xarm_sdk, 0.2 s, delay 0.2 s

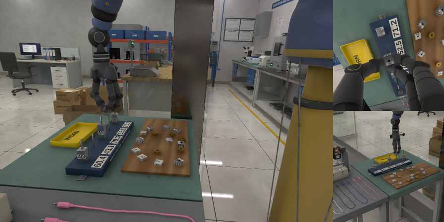R -181 -973 129, 1 5 -100, 53 85 4, 9, tips 0 -20 176, 15 18 178, -15 4 176. Base. Camera 629 -837 373, -94 12 -31, 12 99 3
arm.set_servo_cartesian([-180.6, -973.0, 129.2, 177.6, -1.0, 148.1])
arm.set_gripper_position(48)
arm.move_thumb(0.0, -19.9, 175.7)
arm.move_index(15.2, 18.3, 178.3)
arm.move_middle(-15.2, 4.1, 175.7)
base.move(0.0, 0.0, 0.0)

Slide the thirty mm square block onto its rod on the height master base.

arm.set_servo_cartesian([-179.8, -972.8, 124.3, 177.5, -1.1, 148.6])
arm.set_gripper_position(0)
arm.move_thumb(0.0, -7.1, 170.8)
arm.move_index(15.2, 3.3, 172.3)
arm.move_middle(-15.2, -0.4, 173.8)
base.move(0.0, 0.1, 0.0)
